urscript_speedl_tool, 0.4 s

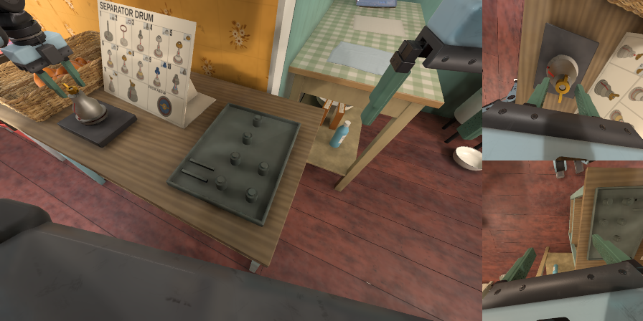R 231 161 180, 0 100 0, -98 0 22, 110. L -486 299 474, 0 100 1, 37 -1 93, 50. Base. Camera 441, 0 81 59, 100 0 0

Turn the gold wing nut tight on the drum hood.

speedl(in_tool([0.000, 0.000, 0.000, 0.00, 0.00, 0.00]), a=5) # right
rq_move(0) # right
speedl(in_tool([-0.056, -0.033, 0.006, 0.00, 0.00, -0.17]), a=5) # left
rq_move(139) # left
set_base([0.000, 0.000, 0.000])
